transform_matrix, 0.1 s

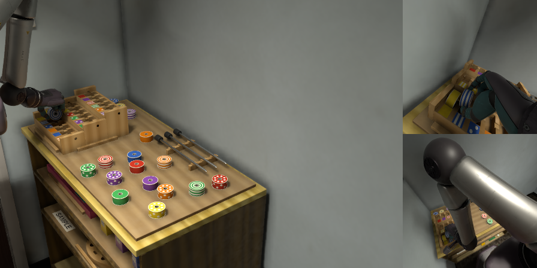R 391 292 85, 25 38 -89, 94 13 32, 28, tips 15 16 124, 15 73 125, 6 45 66, -10 42 59, -22 41 53. Base. Camera -114 -1224 784, 54 70 -46, 79 -61 0
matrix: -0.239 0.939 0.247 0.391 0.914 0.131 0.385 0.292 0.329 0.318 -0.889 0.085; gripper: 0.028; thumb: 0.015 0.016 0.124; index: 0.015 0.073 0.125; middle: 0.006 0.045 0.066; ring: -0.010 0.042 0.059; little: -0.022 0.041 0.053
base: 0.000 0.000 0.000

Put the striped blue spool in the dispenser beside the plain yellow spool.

matrix: -0.239 0.939 0.248 0.391 0.890 0.110 0.443 0.290 0.389 0.326 -0.862 0.077; gripper: 0.012; thumb: 0.016 0.023 0.123; index: 0.016 0.067 0.125; little: -0.021 0.041 0.053
